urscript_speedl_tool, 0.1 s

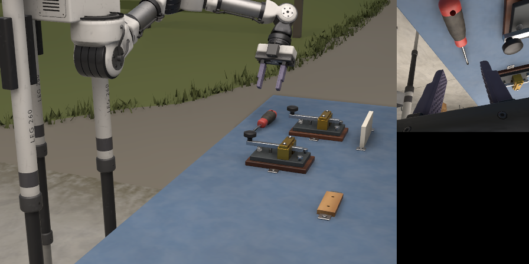R 208 407 1700, -24 84 -49, 90 0 -44, 48. Base. Camera 1375, 0 31 95, 100 0 0

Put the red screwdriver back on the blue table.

speedl(in_tool([-0.062, 0.001, -0.090, 0.00, 0.00, 0.00]), a=5)
rq_move(145)
set_base([0.000, 0.000, 0.00])
